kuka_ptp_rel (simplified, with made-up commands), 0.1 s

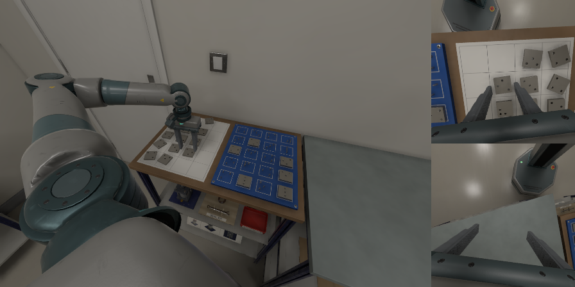R joints -31 135 29 113 123 -68 40, 519 -344 251, 0 0 -100, 0 100 0, 128. L joints 90 89 -101 122 -96 81 -116, 403 511 42, -1 0 -100, -50 86 0, 58. Torso joints 731. Base. Head 44 44. Camera 113 58 579, 51 49 -70, 69 -72 0

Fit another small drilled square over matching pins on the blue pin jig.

L: PTP_REL {A1 -0.74, A2 -0.29, A3 -0.47, A4 -0.25, A5 -0.62, A6 -1.03, A7 0.15}
